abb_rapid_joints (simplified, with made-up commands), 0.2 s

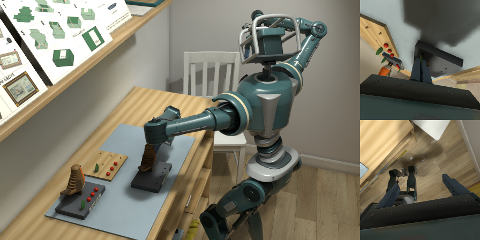R joints 3 122 30 119 -45 99 -139, 287 -302 1187, 0 0 -100, 0 -100 0, 110. L joints 92 70 -113 131 -120 113 -1, 314 409 915, -5 67 -74, -89 -36 -27, 3. Torso joints 384. Base. Camera -721 1365 1979, 57 -63 -53, -73 -68 2
T_ROB_R: MoveAbsJ [3.5,122.5,30.5,119.4,-44.7,98.9,-138.8], v10, fine, tool0;
T_ROB_R: g_MoveTo 110.0;
T_ROB_L: MoveAbsJ [92.2,70.2,-112.7,130.8,-120.4,112.9,-0.9], v10, fine, tool0;
T_ROB_L: g_MoveTo 2.9;
Set_torso [384.0];
Set_base [0.0,0.0,0.0];

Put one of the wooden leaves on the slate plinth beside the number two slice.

T_ROB_L: MoveAbsJ [92.0,70.1,-112.7,131.0,-120.4,113.0,-0.4], v20, fine, tool0;
T_ROB_L: g_MoveTo 0.1;
